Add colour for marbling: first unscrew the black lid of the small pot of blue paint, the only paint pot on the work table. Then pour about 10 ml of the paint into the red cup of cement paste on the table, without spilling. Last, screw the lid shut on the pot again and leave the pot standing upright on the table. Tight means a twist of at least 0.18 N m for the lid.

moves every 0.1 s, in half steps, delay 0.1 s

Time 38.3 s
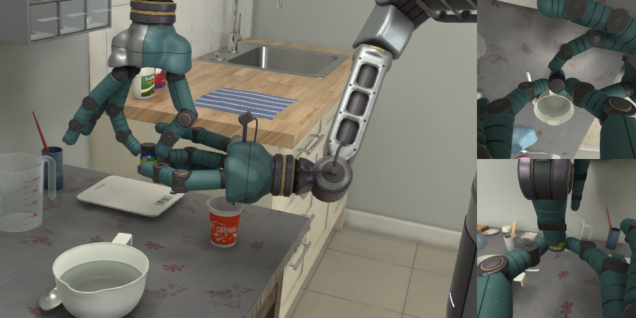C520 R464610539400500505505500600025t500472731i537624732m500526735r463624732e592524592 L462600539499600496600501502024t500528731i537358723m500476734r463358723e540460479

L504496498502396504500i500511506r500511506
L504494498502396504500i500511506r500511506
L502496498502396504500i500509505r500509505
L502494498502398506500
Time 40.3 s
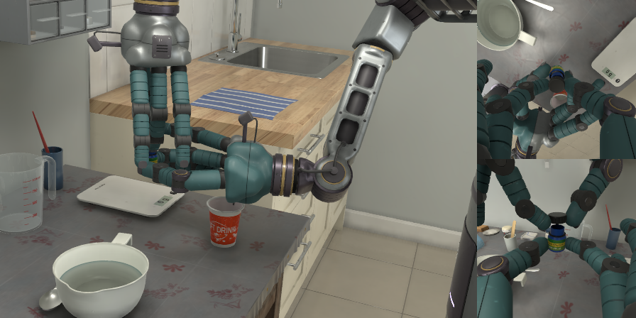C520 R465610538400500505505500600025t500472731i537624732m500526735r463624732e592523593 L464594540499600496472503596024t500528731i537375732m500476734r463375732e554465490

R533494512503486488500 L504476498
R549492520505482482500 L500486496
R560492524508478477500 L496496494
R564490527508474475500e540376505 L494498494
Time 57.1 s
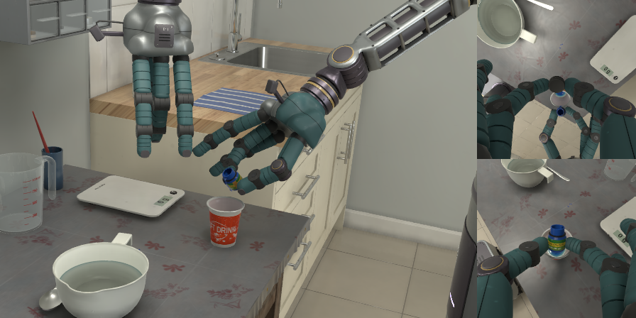C520 R508622558436565460445498584025t500472731i537624732m500526735r463624732e652498600 L464591540499600496472504596024t500528731i537375732m500476734r463375732e554464489

hold
hold
hold
hold
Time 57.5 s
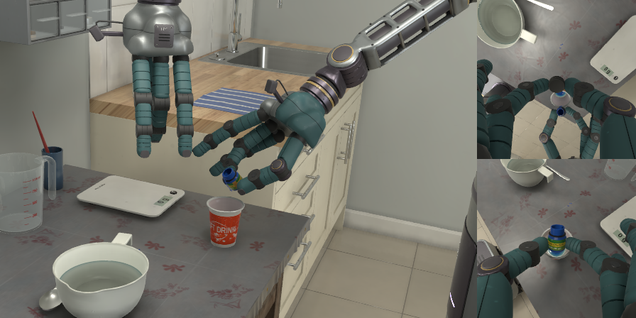C520 R507622558436566460445497584025t500472731i537624732m500526735r463624732e652497600 L464591540499600496472504596024t500528731i537375732m500476734r463375732e554464489

hold
R500496496504500494500
R500496496509500487500
R498492494513500481500
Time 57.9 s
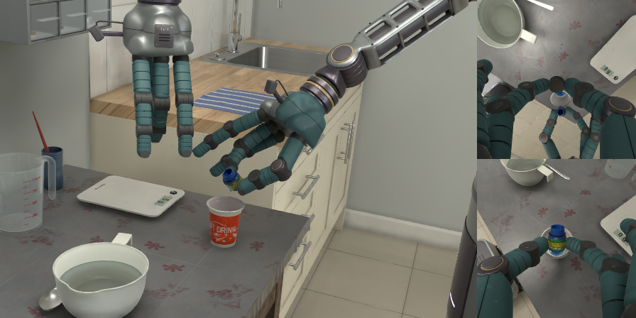C520 R507622557438568462445497584025t500472731i537624732m500526735r463624732e646490600 L464591540499600496472504596024t500528731i537375732m500476734r463375732e554464489

R500490496516500475500e387386476 L500496496
R500490498516498473500e378386465
R498490498516498475500e381398457
R498490498516498475500e385410452
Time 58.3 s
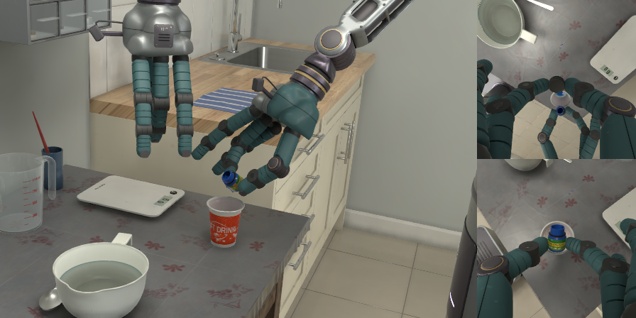C520 R508622557448579468445498584025t500472731i537624732m500526735r463624732e630472595 L464591540499600496472504596024t500528731i537375732m500476734r463375732e554464489

R498492496516500473500e386420446 Lt500488495m500516494
R496492496518500475500e392430442
R496492496518498475500
R496490494518498473500e396450436
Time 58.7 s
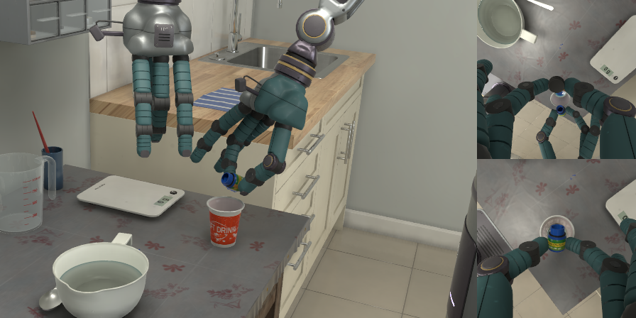C520 R508622557464591478445498583025t500472731i537624732m500526735r463624732e604452582 L464591540499600496472504596024t500527731i537375732m500475734r463375732e554464489

R492490493518500469500e400464439 L502496498
R492492493518500471500e406476441
R492492493518498473500e416484446
R494492494516498477500
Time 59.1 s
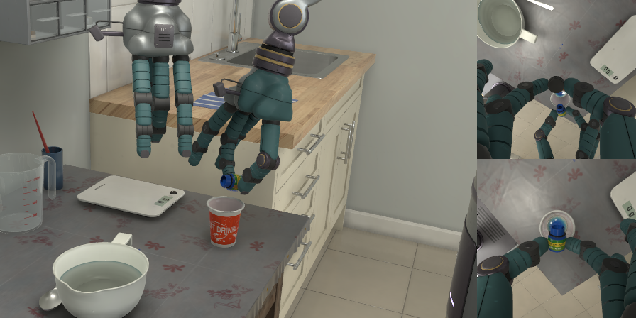C520 R507621557481597487445500583025t500472731i537624732m500526735r463624732e591447573 L464591540499600496472504596024t500527731i537375732m500475734r463375732e555464489

R494490494513500481500
R496492496511500487500
R498494496509498491500
R500496496506500494500
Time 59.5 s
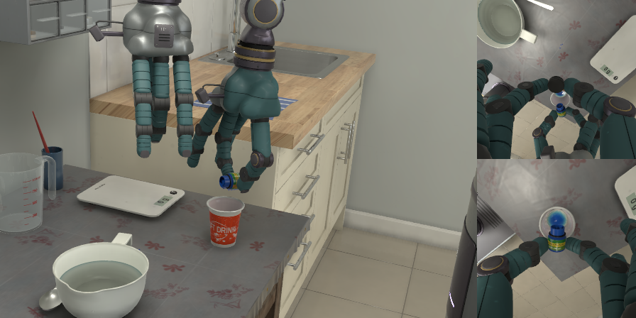C520 R506620557495600497445500583025t500472731i537624732m500526735r463624732e578444563 L464591540499600496472504596024t500527731i537375732m500475734r463375732e555464489

hold
hold
R500496496500498500500
Lt500489497m500518494
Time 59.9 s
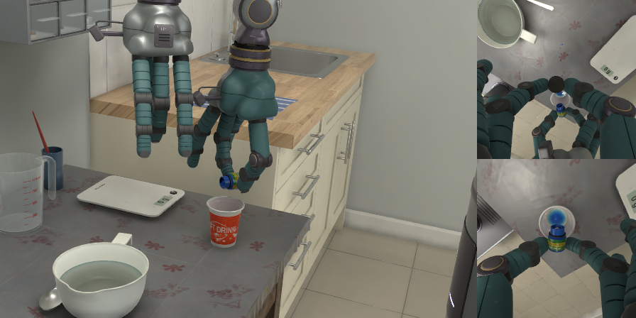C520 R506620557497600499445499583025t500472731i537624732m500526735r463624732e577444562 L464591540499600496472504596024t500527731i537375732m500475734r463375732e555464489

hold
R502496498498500502500
R504498500496500506500 L502496496
R508500501493500514500
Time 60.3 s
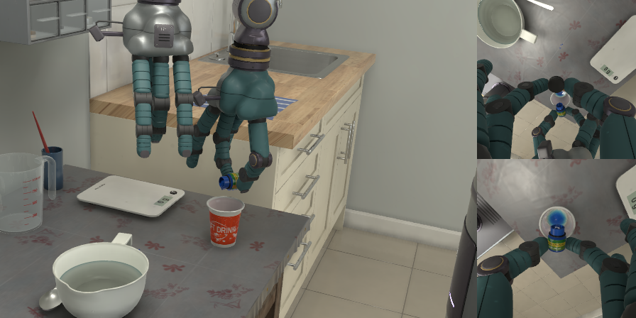C520 R506620557496600498444500583025t500472731i537624732m500526735r463624732e578444564 L464591540500600496472504596024t500527731i537375732m500475735r463375732e555464489

R510502501491500517500
R510500503488500521500
R508500503486500521500
R508500503484502523500
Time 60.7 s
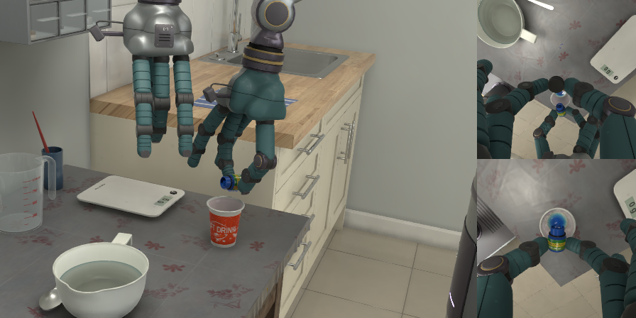C520 R507621557483598491444498583025t500472731i537624732m500526735r463624732e589445571 L464591540500600496472504596024t500527731i537375732m500475735r463375732e555464489

R508500503484502525500
R508498501484500525500
R508500501484500525500
R506500500484500525500e603578570
